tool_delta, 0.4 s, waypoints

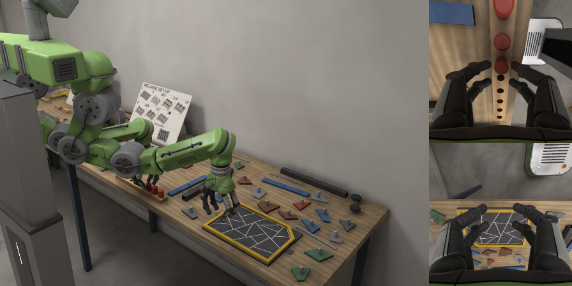R 19 717 1038, 0 100 0, -76 0 65, 44, tips 18 -30 146, 18 30 147, -18 30 147, -18 -30 147. L -289 825 1411, 0 100 0, -67 0 -74, 34, tips 18 25 146, 18 -25 146, -18 -25 146, -18 24 146. Base. Camera 873, 0 41 91, 100 0 0

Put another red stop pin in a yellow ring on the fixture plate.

R500500500500500500501t500501500i500500500m500500500r500500500 L497501501500500500501t500500500i500500500m500500500r500500500 B500500500
